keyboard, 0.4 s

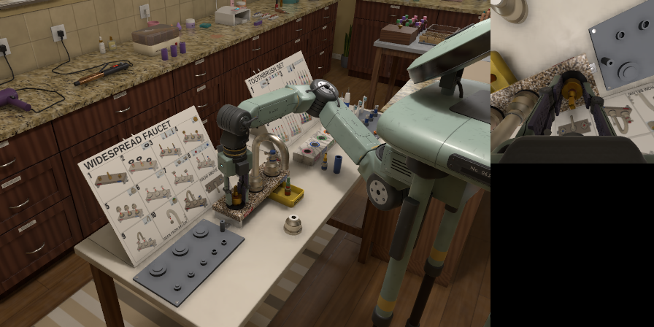R -25 726 966, 1 100 0, -84 1 -54, 34. Base. Camera 1664, 0 54 84, 100 0 0

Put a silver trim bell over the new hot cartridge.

> z34
